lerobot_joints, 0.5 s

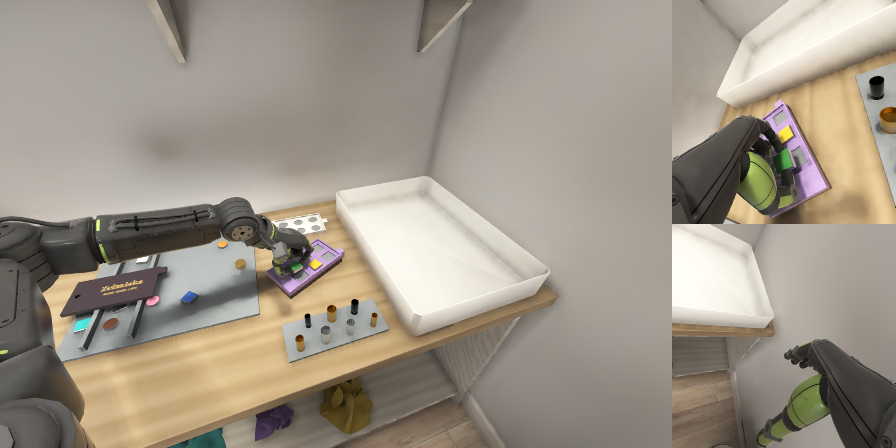R joints 88 82 -60 134 -100 87 -130, 379 -304 242, 0 0 -100, 100 0 0, 96, tips 15 -12 123, 21 106 124, 4 106 125, -13 107 122, -28 104 102. L joints 80 71 -91 108 71 -46 22, 490 306 49, -2 1 -100, -93 36 2, 13, tips 17 -27 107, 18 -66 108, 7 -44 64, -10 -41 57, -22 -41 52. Torso joints 343. Base. Camera 102 33 545, 73 31 -61, 39 -92 0
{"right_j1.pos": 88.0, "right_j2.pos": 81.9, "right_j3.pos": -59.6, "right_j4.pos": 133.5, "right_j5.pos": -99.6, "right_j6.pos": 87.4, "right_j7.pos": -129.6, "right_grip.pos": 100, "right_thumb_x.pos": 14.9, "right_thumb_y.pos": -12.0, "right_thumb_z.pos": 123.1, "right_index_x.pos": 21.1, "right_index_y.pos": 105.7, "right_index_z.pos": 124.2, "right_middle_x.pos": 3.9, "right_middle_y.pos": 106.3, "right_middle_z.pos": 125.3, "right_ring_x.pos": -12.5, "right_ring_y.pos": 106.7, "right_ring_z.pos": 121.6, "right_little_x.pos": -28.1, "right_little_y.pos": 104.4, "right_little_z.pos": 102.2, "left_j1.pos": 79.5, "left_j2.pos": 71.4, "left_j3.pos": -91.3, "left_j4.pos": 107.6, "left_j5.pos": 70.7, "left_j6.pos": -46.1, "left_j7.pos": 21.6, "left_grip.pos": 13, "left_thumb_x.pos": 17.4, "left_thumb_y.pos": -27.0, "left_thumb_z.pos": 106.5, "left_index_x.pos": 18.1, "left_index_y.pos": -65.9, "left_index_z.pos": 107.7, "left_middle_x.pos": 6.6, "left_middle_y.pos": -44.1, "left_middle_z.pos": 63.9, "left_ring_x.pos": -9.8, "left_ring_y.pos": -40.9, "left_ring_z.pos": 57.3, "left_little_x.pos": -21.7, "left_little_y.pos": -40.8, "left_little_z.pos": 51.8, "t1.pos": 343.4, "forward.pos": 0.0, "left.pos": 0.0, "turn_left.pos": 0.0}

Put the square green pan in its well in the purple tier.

{"right_j1.pos": 88.0, "right_j2.pos": 81.9, "right_j3.pos": -59.6, "right_j4.pos": 133.5, "right_j5.pos": -99.5, "right_j6.pos": 87.4, "right_j7.pos": -129.6, "right_grip.pos": 100, "right_thumb_x.pos": 14.9, "right_thumb_y.pos": -12.0, "right_thumb_z.pos": 123.1, "right_index_x.pos": 21.1, "right_index_y.pos": 105.6, "right_index_z.pos": 124.2, "right_middle_x.pos": 3.9, "right_middle_y.pos": 106.3, "right_middle_z.pos": 125.3, "right_ring_x.pos": -12.6, "right_ring_y.pos": 106.7, "right_ring_z.pos": 121.6, "right_little_x.pos": -28.2, "right_little_y.pos": 104.3, "right_little_z.pos": 102.2, "left_j1.pos": 77.3, "left_j2.pos": 67.8, "left_j3.pos": -93.6, "left_j4.pos": 104.6, "left_j5.pos": 66.6, "left_j6.pos": -42.5, "left_j7.pos": 24.9, "left_grip.pos": 0, "left_thumb_x.pos": 17.8, "left_thumb_y.pos": -30.3, "left_thumb_z.pos": 105.1, "left_index_x.pos": 18.6, "left_index_y.pos": -60.9, "left_index_z.pos": 105.8, "left_middle_x.pos": 6.6, "left_middle_y.pos": -44.5, "left_middle_z.pos": 62.7, "left_ring_x.pos": -9.8, "left_ring_y.pos": -42.6, "left_ring_z.pos": 55.6, "left_little_x.pos": -21.3, "left_little_y.pos": -40.8, "left_little_z.pos": 51.8, "t1.pos": 343.0, "forward.pos": -0.2, "left.pos": 0.0, "turn_left.pos": 0.0}
